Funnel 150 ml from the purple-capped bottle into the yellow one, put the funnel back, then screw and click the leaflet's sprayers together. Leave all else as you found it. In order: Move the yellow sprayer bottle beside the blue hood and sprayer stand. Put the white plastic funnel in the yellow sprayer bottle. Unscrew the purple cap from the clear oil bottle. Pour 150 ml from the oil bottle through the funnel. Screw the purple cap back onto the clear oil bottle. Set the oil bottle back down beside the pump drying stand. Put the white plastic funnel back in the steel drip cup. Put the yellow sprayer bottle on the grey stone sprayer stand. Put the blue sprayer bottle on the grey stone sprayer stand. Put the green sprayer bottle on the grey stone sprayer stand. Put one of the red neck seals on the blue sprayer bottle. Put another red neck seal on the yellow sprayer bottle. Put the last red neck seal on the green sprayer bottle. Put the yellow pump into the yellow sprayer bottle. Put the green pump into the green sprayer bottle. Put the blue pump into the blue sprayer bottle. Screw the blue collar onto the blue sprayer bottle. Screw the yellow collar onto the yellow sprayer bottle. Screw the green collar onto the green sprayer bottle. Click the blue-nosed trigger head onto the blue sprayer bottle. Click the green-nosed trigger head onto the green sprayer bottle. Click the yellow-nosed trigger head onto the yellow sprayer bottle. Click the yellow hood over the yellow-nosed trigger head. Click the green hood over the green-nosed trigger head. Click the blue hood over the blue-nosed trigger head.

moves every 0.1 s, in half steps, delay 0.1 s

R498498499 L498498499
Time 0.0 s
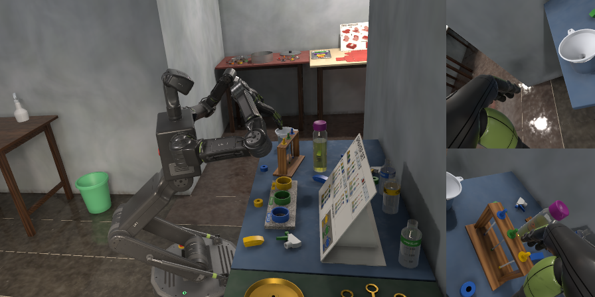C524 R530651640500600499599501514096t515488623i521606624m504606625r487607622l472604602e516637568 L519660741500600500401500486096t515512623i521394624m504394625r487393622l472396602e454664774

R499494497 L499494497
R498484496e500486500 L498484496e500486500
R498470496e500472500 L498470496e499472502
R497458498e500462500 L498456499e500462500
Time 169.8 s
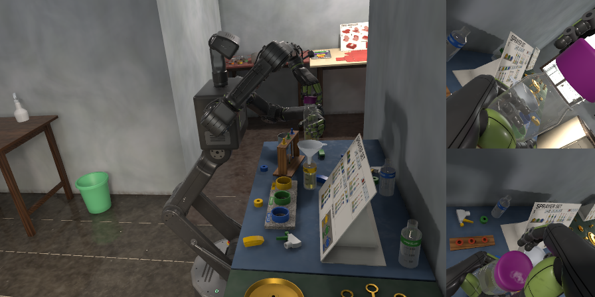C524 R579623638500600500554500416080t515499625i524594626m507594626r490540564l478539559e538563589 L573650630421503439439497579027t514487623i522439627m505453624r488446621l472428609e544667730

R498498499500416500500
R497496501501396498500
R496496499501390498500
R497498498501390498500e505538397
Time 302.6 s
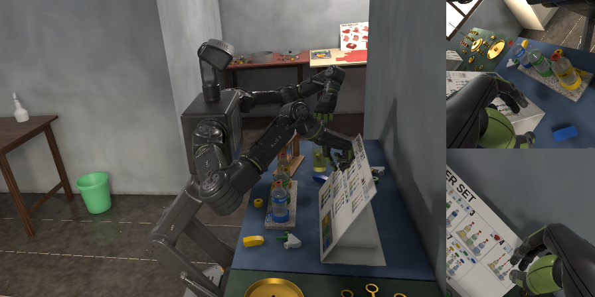C524 R570629493510599501599490504004t515537625i524556625m506556625r490540566l479540560e485615449 L587643608499600499558501582036t515478624i524427625m506428625r490460566l479461560e560629675

L581566527501484498500
L566590521501486496500
L555608516501488496500
L550616515501486498500
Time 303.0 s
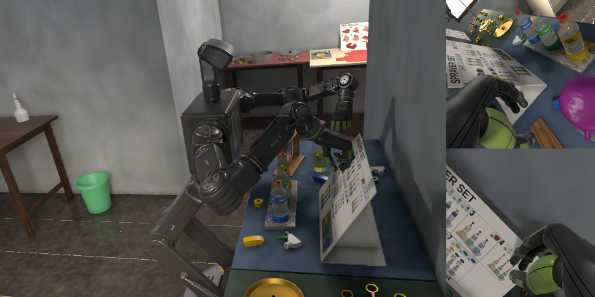C524 R570629493510599501599490504004t515537625i524556625m506556625r490540566l479540560e485615449 L604658613500600499548501588036t515478624i524427625m506428625r490460566l479461560e561631673

L546614514501486498500
L538596512501490498500
L528572509499492497500
L517544504
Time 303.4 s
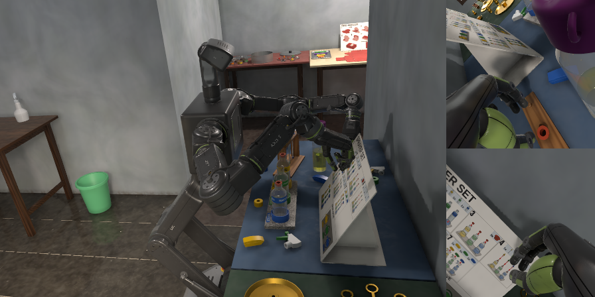C524 R570629493510599501599490504004t515537625i524556625m506556625r490540566l479540560e485615449 L614680616499600499540501592036t515478624i524427625m506428625r490460566l479461560e561639669

L505518503501498498500
hold
L497498501
hold
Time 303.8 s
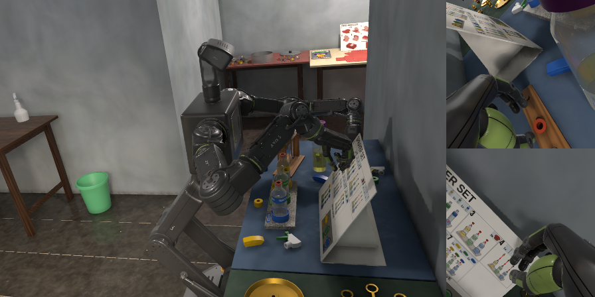C524 R570628493510599501599490504004t515537625i524556625m506556625r490540566l479540560e485615449 L615684617500600499538501592036t515478624i524427625m506428625r490460566l479461560e561641667

L498504499
L498512499
L498526499501500498500
L498540499e495510497
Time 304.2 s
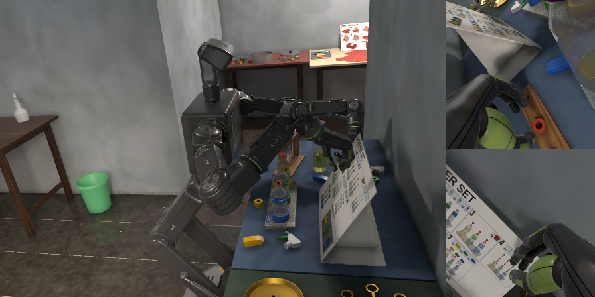C524 R570629493510599501599490504004t515537625i524556625m506556625r490540566l479540560e485615449 L616686616501600499538501592036t515478624i524427625m506428625r490460566l479461560e561641667

L498548499
L499546502499500497500
L499536502
L499524502
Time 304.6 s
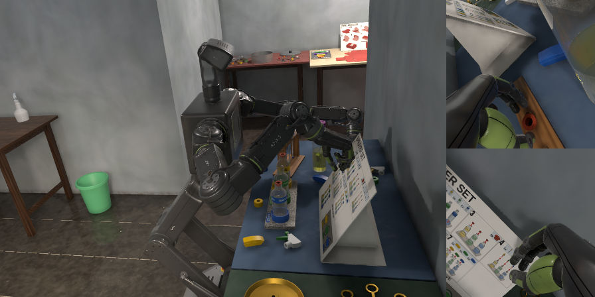C524 R570629493510599501599490504004t515537625i524556625m506556625r490540566l479540560e485615449 L616697616502600500538500592036t515478624i524427625m506428625r490460566l479461560e560644666

L497512501
L497504501
hold
hold
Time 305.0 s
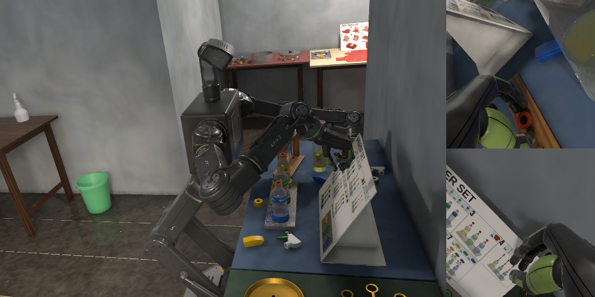C524 R570629493510599501599490504004t515537625i524556625m506556625r490540566l479540560e485615449 L616699616502600500538500592036t515478624i524427625m506428625r490460566l479461560e559646665

Lt500489500i500511500m500512500
hold
Lt500489500i499511500m500510500
Lt501496499i499501500m500502499r500500499l500500499
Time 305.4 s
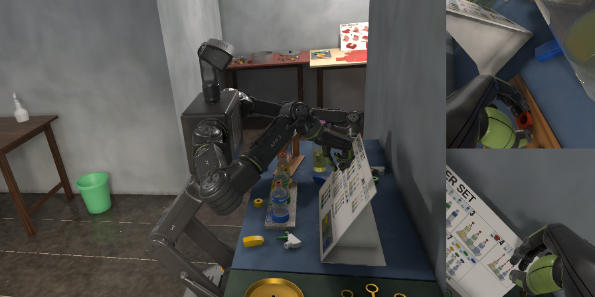C524 R570629493510599501599490504004t515537625i524556625m506556625r490540566l479540560e485615449 L616699616502600499538500592019t515471625i524436625m506437626r490460566l479461560e559646665

Lt501492498i499503499m500502498r500500497l500500498
Lt501491497m500503498l501500497
Lt501490497i499506498m500505498r500500497
Lr500500497l501499497
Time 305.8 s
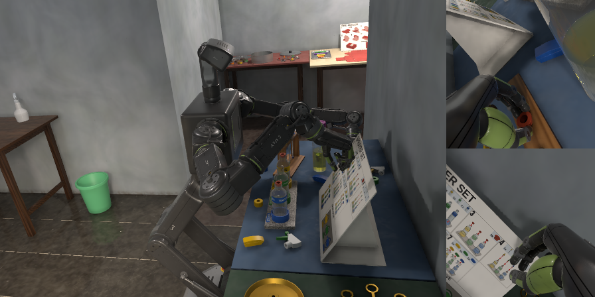C524 R570629493510599501599490504004t515537625i524556625m506556625r490540566l479540560e485615449 L616699616502600499538500592018t515469624i524436626m506437625r490460563l479461557e559646665

L499496502t501491498r500500497
L499492502r500500497l500500498
L497478501r500500497l500500498
L492456497
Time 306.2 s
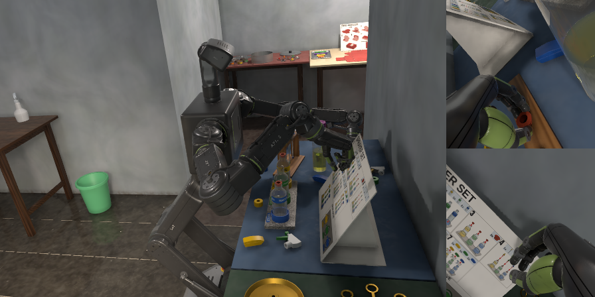C524 R570629493510599501599490504004t515537625i524556625m506556625r490540566l479540560e485615449 L616698616502600500538500592017t515469624i524437625m506438625r490460560l479461554e560646665

L484432491m500504499r500499498l500499498
L473412486500502500500
L461396478499504502500e501468523
L455390474499506502500r500499498l500499499e504462519
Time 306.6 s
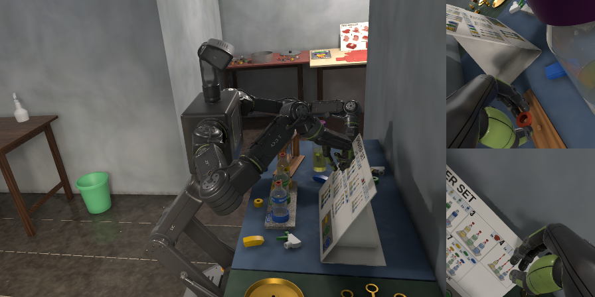C524 R570629493510599501599490504004t515537625i524556625m506556625r490540566l479540560e485615449 L612683614502600500539499592016t515469624i524437625m506439625r490459558l479460552e559642669

L452386472500506500500
L450386470500506500500
L444396469501506503500r499498499
L436408463501508503500
